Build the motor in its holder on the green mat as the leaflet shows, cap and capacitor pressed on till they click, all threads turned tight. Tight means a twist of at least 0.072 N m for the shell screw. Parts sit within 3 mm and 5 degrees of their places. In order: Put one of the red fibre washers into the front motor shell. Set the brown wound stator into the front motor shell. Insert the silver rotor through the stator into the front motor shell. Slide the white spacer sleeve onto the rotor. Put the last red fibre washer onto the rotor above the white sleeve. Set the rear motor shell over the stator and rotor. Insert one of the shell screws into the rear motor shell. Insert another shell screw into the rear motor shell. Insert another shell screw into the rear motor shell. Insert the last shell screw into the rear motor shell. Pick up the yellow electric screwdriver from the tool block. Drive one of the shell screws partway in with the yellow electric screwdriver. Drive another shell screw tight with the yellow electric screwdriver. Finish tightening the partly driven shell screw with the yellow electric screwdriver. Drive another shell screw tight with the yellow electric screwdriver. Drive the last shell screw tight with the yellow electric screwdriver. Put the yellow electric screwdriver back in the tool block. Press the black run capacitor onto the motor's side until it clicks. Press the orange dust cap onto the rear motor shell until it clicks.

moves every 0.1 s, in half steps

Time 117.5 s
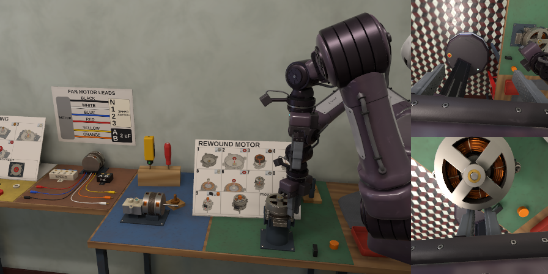C520 R573666520500600500579501561015e630565556 L560597475500600500518500598110e558518394

R501498498
hold
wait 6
R503480497
R502460499
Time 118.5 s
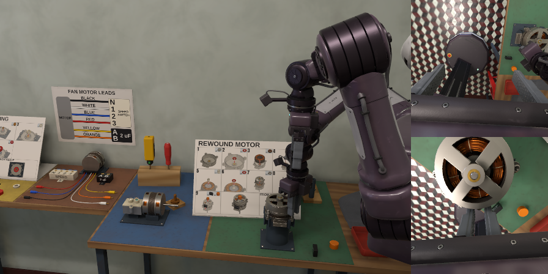C520 R573665520500600500579501561015e631564556 L559597475500600500518500598110e558518394

R501448498
R504446499502502499500
R514456510501506498500
R529472524500512500503e544492506
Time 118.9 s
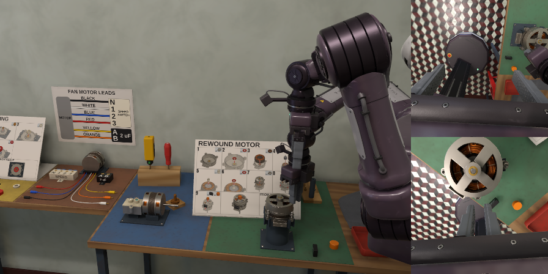C520 R574655521500600500580500560015e635560555 L560597475500600500518500598110e558518394

R547492541500520500500e561502510
R562512554500526500500
R568524562500526500500
R568528570500524500500
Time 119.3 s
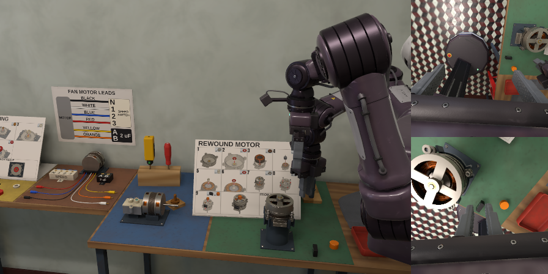C520 R587656533500600500589501545018e653565558 L560597475500600500518500598110e558518394

R565530573501520498500
R560530576502516499500
R556528579502512501500
R553526582500508500500e561532489
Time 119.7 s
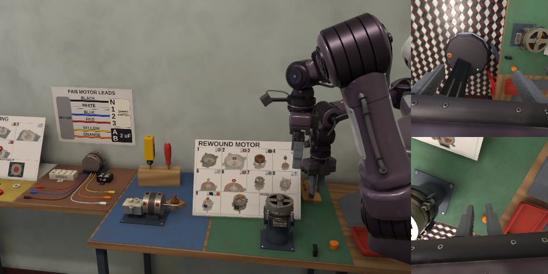C520 R600663550499600500594501533018e671575558 L560597475500600500518500598110e558518394

R552526584
R548526585502502499500
R550526586
R548524585e524528494
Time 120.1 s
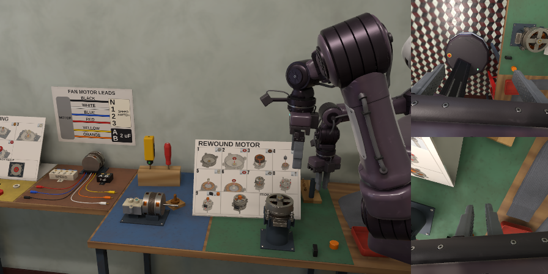C520 R612669570500600499595500531018e681581555 L560597475500600500518500598110e557518394

R548524585502502501500
R547526587
R540524589
R533524592
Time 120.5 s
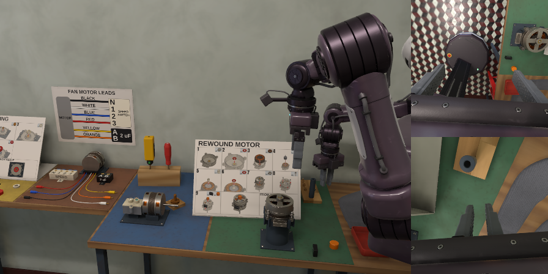C520 R622675590500600500595500530018e683585555 L560597475500600500518500598110e557518394

R520524594
R506526595
R485528587e416504527
R472534573e405516524
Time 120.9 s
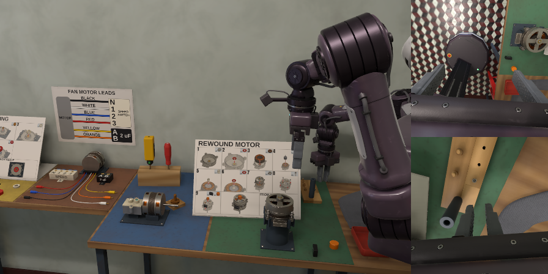C520 R624682611500600500595500530018e669584560 L560597475500600500518500598110e557518394

R476538545e422520514
R484534521e452526508
R495518505
R499504496
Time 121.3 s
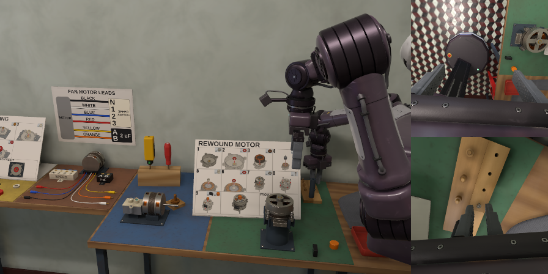C520 R620689618500600500595500530018e658588562 L559597475500600500518500598110e558518394

hold
hold
R499498498
hold
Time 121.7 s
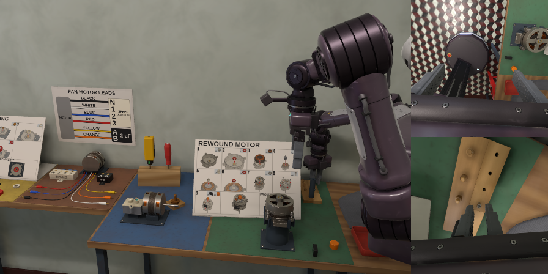C520 R620689618500600500595500530018e658588562 L560597475500600500518500598110e558518394

R499504498
R499514498
R499520496
R499520496
